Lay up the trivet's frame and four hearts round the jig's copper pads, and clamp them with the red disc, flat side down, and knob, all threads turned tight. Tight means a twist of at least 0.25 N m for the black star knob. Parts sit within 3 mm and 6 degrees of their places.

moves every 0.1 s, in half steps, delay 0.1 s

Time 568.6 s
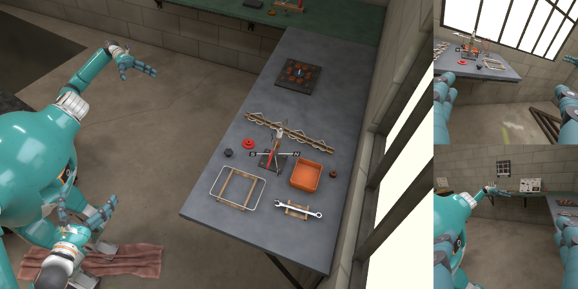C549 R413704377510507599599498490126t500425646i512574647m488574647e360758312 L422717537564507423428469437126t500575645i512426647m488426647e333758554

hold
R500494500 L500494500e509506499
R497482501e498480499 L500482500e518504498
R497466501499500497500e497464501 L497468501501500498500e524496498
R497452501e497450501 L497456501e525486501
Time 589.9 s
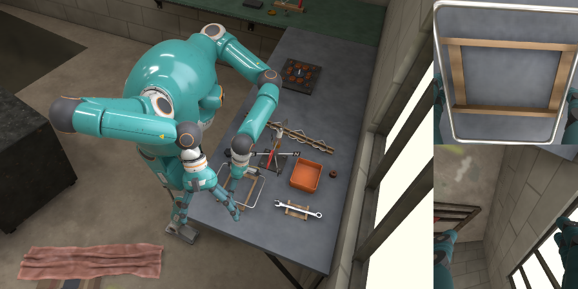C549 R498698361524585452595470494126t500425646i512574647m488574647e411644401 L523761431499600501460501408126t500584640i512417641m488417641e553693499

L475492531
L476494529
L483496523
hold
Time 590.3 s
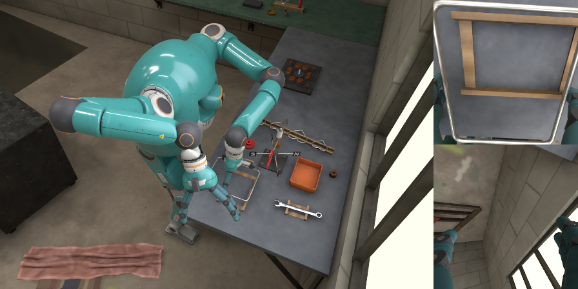C549 R498698361524585452595470494126t500425646i512574647m488574647e411644401 L518759438499600501460500408126t500584640i512417641m488417641e556692502

hold
hold
hold
L498478499
L499452502500498500500
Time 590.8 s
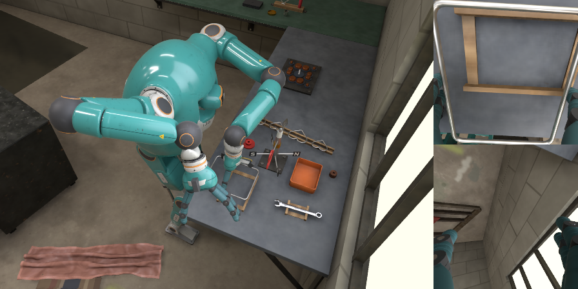C549 R498698361524585452595470494126t500425646i512574647m488574647e411644401 L517759438499600501460501408126t500584640i512417641m488417641e556691502

L503426503500492500500
L505408508500486500500
L508392514500482500500
L508386518500478500500
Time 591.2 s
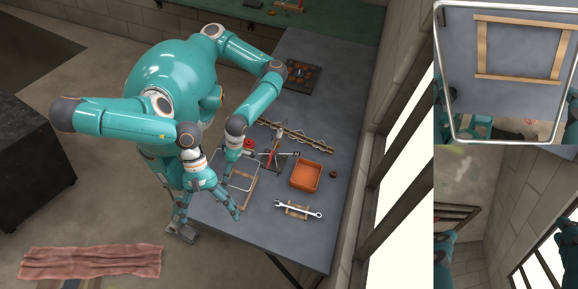C549 R498698361524585452595470494126t500425646i512574647m488574647e411644401 L518745439499600501465500406126t500584640i512417641m488417641e557684503

L512386524500476500500
L520390533500476500500
L531404554500474500500
L541424573502472501500
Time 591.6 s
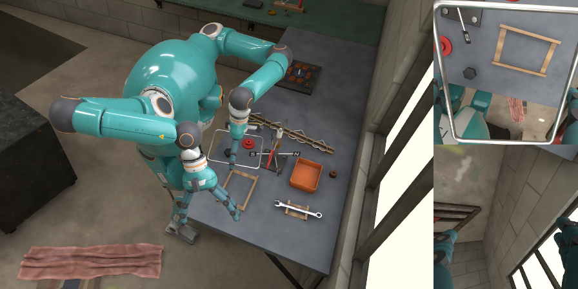C549 R498698361524585452595470494126t500425646i512574647m488574647e411644401 L521720444499600500482500402126t500584640i512417641m488417641e560670508

L550452589502472501500
L554476600502474501500
L557492603502476501500
L557498603502478501500
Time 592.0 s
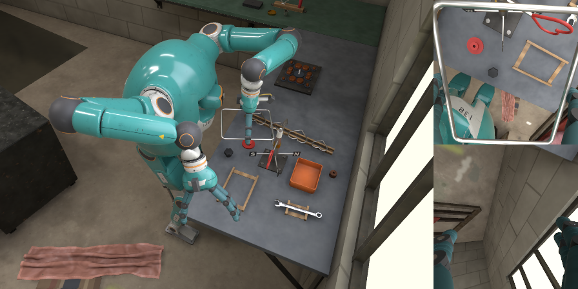C549 R498698361524585453595470494126t500425646i512574647m488574647e411644401 L532709466499600500504500400126t500584640i512417641m488417641e573665531

L557500603502478501500e533492617
L559500604501478498500e521482626
L557500605501478498500
L557502605502478501500
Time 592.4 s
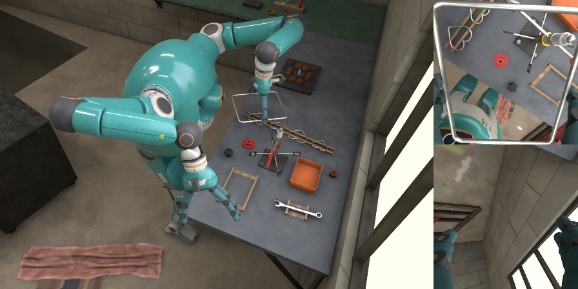C549 R498698361524585453595470494126t500425646i512574647m488574647e411644401 L545709488500600500521500402126t500584640i512417641m488417641e578663558

L557504603502478501500
L557508603502478501500
L557514603502476501500
L555520602503476499500
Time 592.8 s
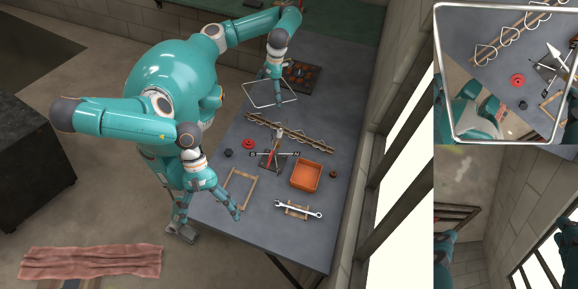C549 R498698361524585453595470494126t500425646i512574647m488574647e411644401 L556710508499600500535500406126t500584640i512417641m488417641e577666578

L556528600501476498500e451508618
L554534600500478500500e441504610
L554538600502478501500
L553542597503478499500
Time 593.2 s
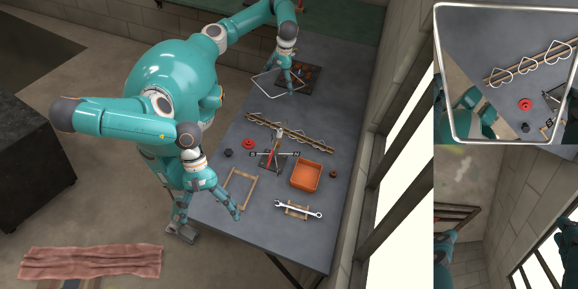C549 R498698361524585453595470494126t500425646i512574647m488574647e411644401 L569717532499600500553500415126t500584640i512417641m488417641e563668609

L554542595501478498500
L553544597501476498500
L553544597501476498500
L553544597500478500500
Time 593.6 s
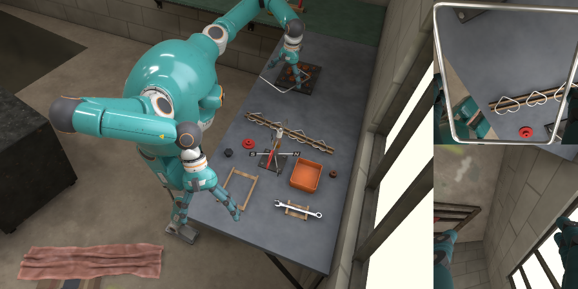C549 R498698361524585453595470494126t500425646i512574647m488574647e411644401 L581727553500600500567501426126t500584640i512417641m488417641e549668622

L553542597500478500500
L553542597503478499500
L551542596503478499500
L551544596501476498500
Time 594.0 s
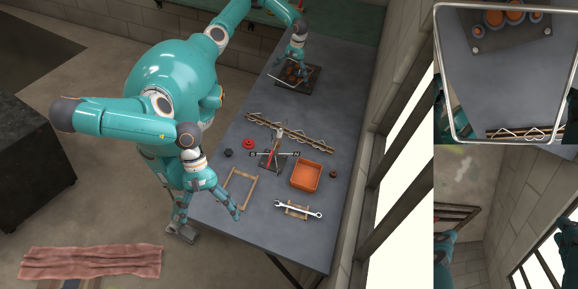C549 R498698361524585452595470494126t500425646i512574647m488574647e411644401 L592736574499600501578501437126t500584640i512417641m488417641e541666627

L553544597501476498500
L552542594501478498500
L547540586501480498500
L540534575501482498500
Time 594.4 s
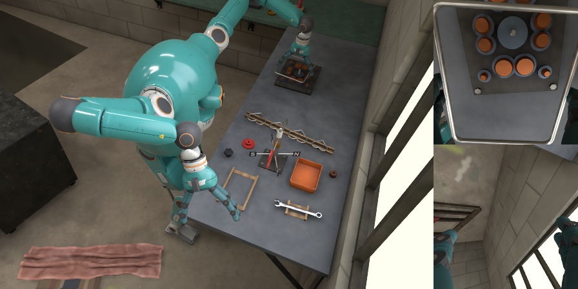C549 R498698361524585452595470494126t500425646i512574647m488574647e411644401 L604746595500600500588500452126t500584640i512417641m488417641e541667628

L532526557501486498500
L523518541500490500500
L511508521
hold
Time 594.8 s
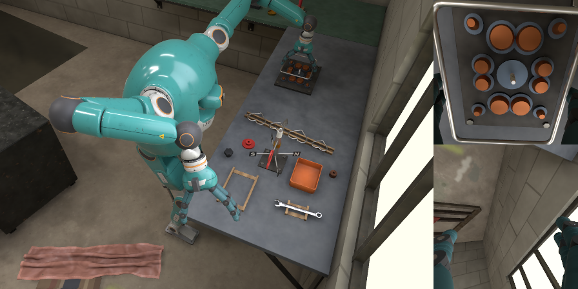C549 R498698361524585452595470494126t500425646i512574647m488574647e411644401 L610751606499600500592500460126t500584640i512417641m488417641e542669628

L500498500503500499500
hold
hold
L505516491498502499500
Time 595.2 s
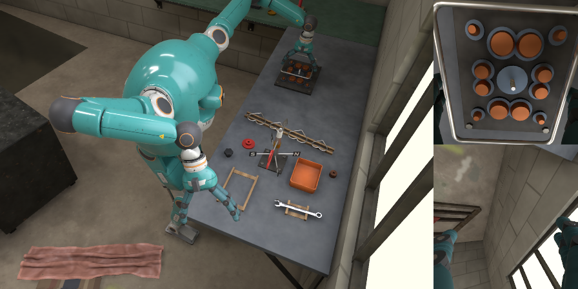C549 R498698361524585452595470494126t500425646i512574647m488574647e411644401 L610751606500600501592501461126t500584640i512417641m488417641e542669628

L509532486
L509534488
L507524494
L503520497
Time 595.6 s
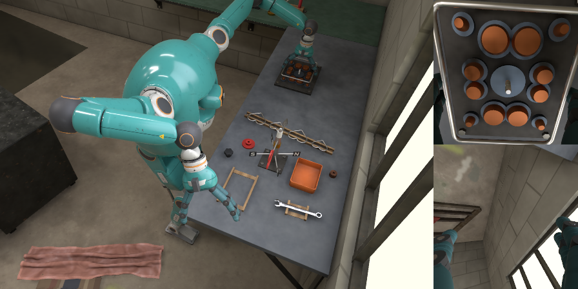C549 R498698361524585452595470494126t500425646i512574647m488574647e411644401 L612756604500600500592500460126t500584640i512417641m488417641e545672627

L500518500
L500518500
L500518500
L500512500t500486506i500512505m500513505
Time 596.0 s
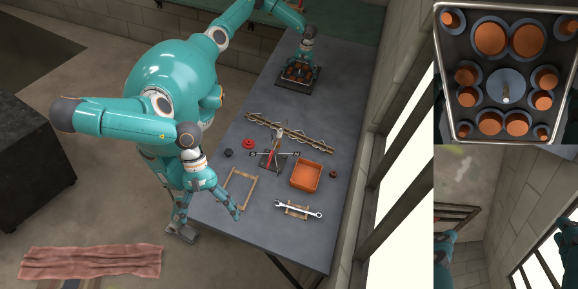C549 R498698361524585452595470494126t500425646i512574647m488574647e411644401 L612761604500600500592500460126t500584640i512417641m488417641e546674626

hold
hold
hold
Lt500493504i500506503m500506503
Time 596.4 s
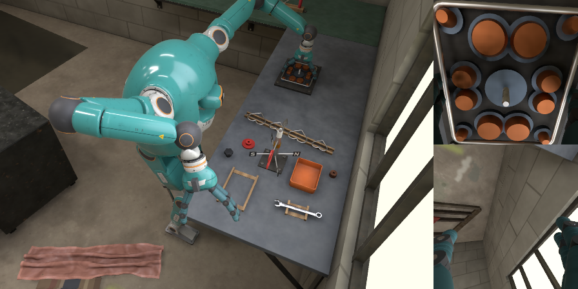C549 R498698361524585452595470494126t500425646i512574647m488574647e411644401 L612762604500600500592500460126t500584640i512417641m488417641e547674626

L500500500t500499500i500499500m500500501
Lt500501499i500498499m500498499
Lt500503498i500497498m500497498
Lt500504497i500497497m500497497
Lt500506496i500495496m500494496
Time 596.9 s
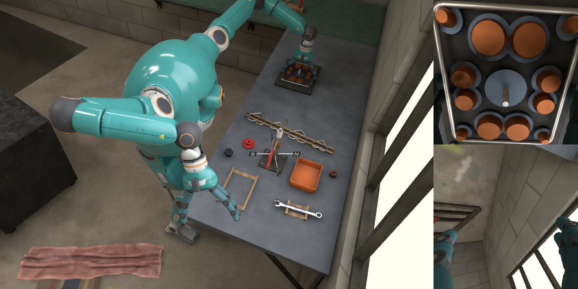C549 R498698361524585452595470494126t500425646i512574647m488574647e411644401 L612762604500600500592500460126t500587638i512414640m488415640e547674626

Lm500496496
hold
L500496500m500499499
L500478500i500499499
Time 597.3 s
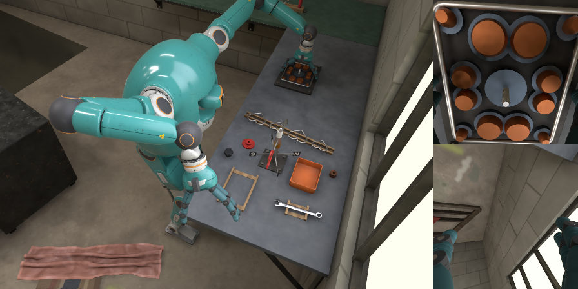C549 R498698361524585452595470494126t500425646i512574647m488574647e411644401 L612762604500600500592500460126t500592635i512410636m488411636e547674626

L500456500m500499500
L500444500
L500444500
L500464500
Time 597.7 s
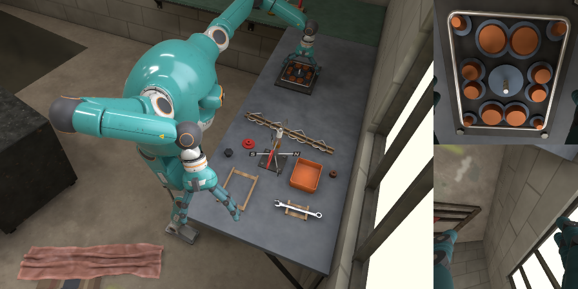C549 R498697361524585452595470494126t500425646i512574647m488574647e411644401 L612752604500600500592500460126t500592635i512410636m488409636e544670627

hold
L500498500
hold
hold
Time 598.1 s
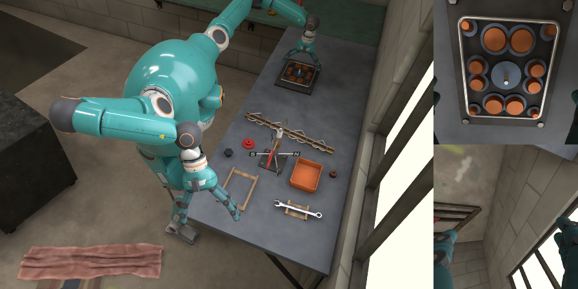C549 R498698361524585452595470494126t500425646i512574647m488574647e411644401 L612749604500600500591500460126t500592635i512410636m488409636e544670627

Lt500498502i500502502m500502502
Lt500492506i500507506m500508506
Lt500487509i500513509m500513509
Lt500486509i500515509m500515509
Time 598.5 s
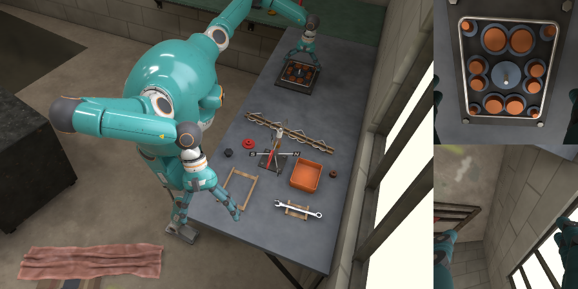C549 R498698361524585452595470494126t500425646i512574647m488574647e411644401 L612749604500600500592500460126t500585640i512415640m488415640e544670627

Lt500490506
hold
hold
hold
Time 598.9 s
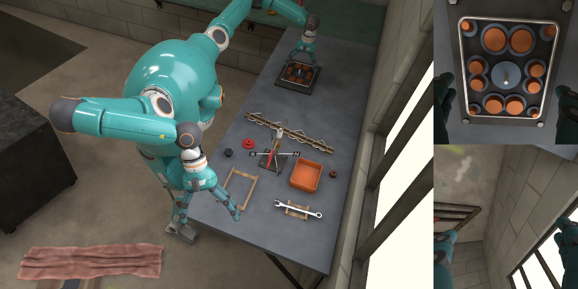C549 R498698361524585452595470494126t500425646i512574647m488574647e411644401 L612749604500600500592500460126t500576646i512426646m488426646e544670627

L501496475501506498500t500495500i500505501m500505501
L500492449501512496500t500488499i500513500m500513500
L500486421503518486500t500489499
L499484401505522476500t500491499i500511499m500510499
L498480386508526462500t500493500i500511500m500511500
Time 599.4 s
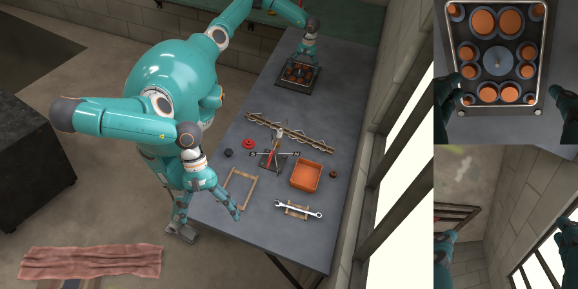C549 R498698361524585452595470494126t500425646i512574647m488574647e411644401 L612747594505600501588496452111t500565646i512437647m488437647e545670627

L497480377508530452500t500494500i500512500m500512500
L496482375505530448500t500494500i500513500m500512500
L496486375501530451500t500494500i500512497m500512498e531514480
L499494373499530463500t500492500i500512492m500512493e549524467
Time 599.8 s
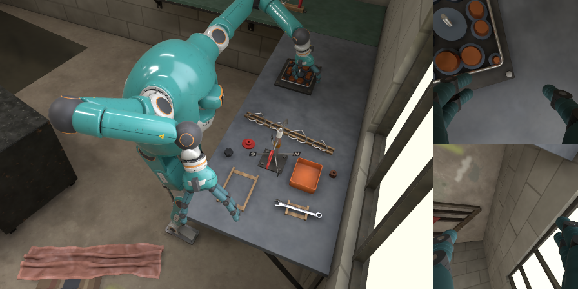C549 R498698361524585452595470494126t500425646i512574647m488574647e411644401 L612743566541591501568470433088t500557646i512452646m488451647e549672624

L503498373498532478500t500492500i500513486m500513488e558536460
L502510375499532497500t500491499i500512487m500512486e569540443
L504510375501530513500t500491495i500511491m500511490
L506518376508528531500t500490492i500511497m500510495
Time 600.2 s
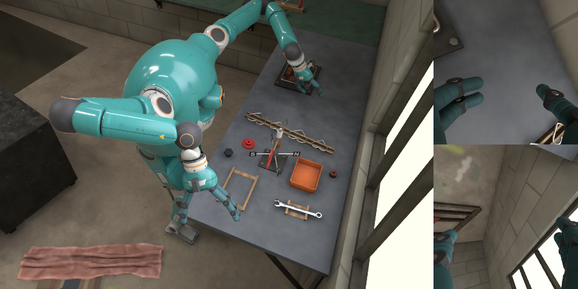C549 R498698361524585452595470494126t500425646i512574647m488574647e411644401 L612743541552585491549462421065t500548645i512467634m488466636e559678616

L506526376513530544500t500490488i500510499m500510498
L508528377518530548500t500488488i500512500m500512500
L507530381521528546500t500490492i500505500m500507500
L502528387517526539500t500492496i500505500m500505500
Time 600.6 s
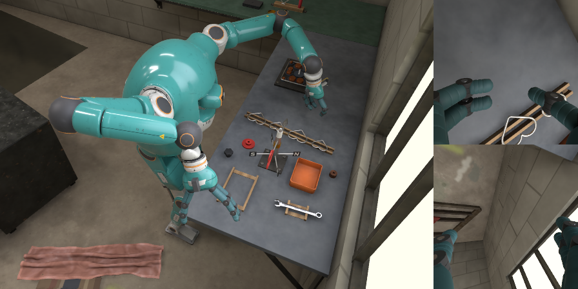C549 R498698361524585452595470494126t500425646i512574647m488574647e411644401 L613749511519598492536486408035t500533632i512481631m488480631e579688582

L501526400514524526500t500494499i500503500m500504500
L502522422508518514500t500495500m500503500
L502516443502512505500t500492500
L502508471500508500500
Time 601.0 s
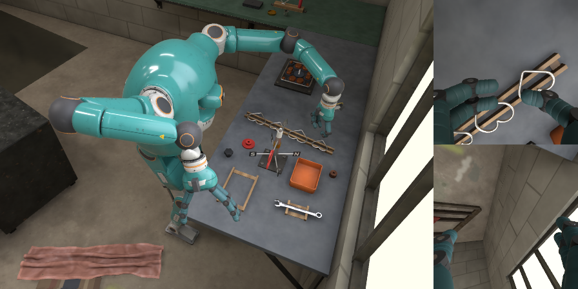C549 R498698361524585452595470494126t500425646i512574647m488574647e411644401 L613753493501600499523499403025t500526630i512484631m488484631e581691562

Lt500494500
Lt500495500
L500500500500498500500t500499499i500502499m500502499
Lt500498500i500501500m500501500
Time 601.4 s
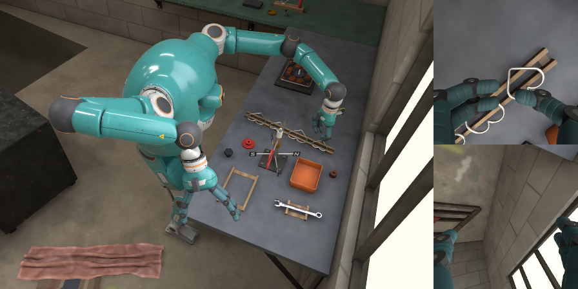C549 R498698361524585452595470494126t500425646i512574647m488574647e411644401 L613754490500600500520500402017t500519630i512484631m488485631e581692558

Lt500499500m500499500
L502502501i500499500m500499500
L502514501
L503528499
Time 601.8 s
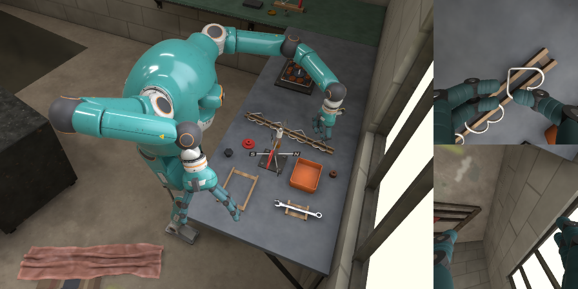C549 R498698361524585452595470494126t500425646i512574647m488574647e411644401 L613754489500600500521500402015t500517630i512485631m488485630e581692557

L503532499502500501500
L503530499
L502524501500498500500
L502520501
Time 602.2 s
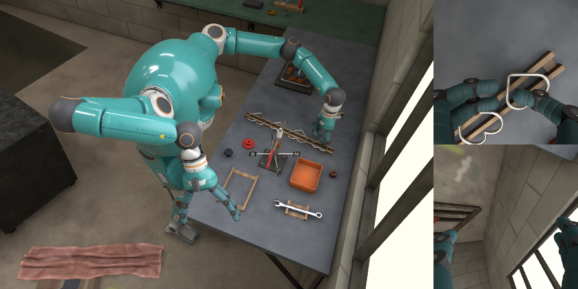C549 R498698361524585452595470494126t500425646i512574647m488574647e411644401 L614761489500600501521501402015t500517630i512484630m488485630e581696556

L502516501
L500516500
L500512500
hold
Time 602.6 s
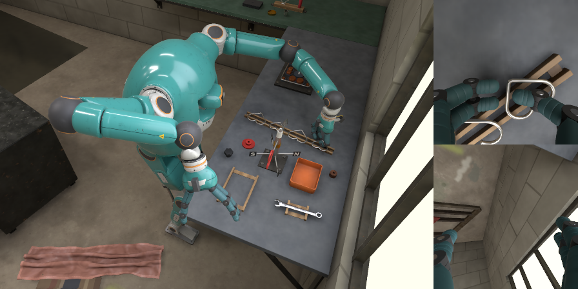C549 R498697361524585452595470494126t500425646i512574647m488574647e411644401 L614764489500600500521500402015t500516629i512484630m488485630e581697556

hold
L499502502t500498501i500503500
L499500502t500497501i500505500
L499500502
L499500502t500497501i500505500
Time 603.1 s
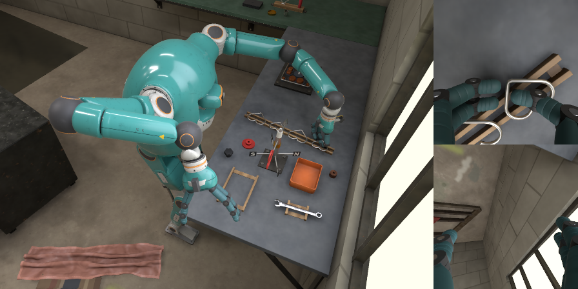C549 R498698361524585453595470494126t500425646i512574647m488574647e411644401 L614764489500600500521500402011t500514629i512487631m488484630e581697556

Lt500497501i500505500
Lt500497501i500505500
Lt500497500i500505500
Lt500497500i500504500
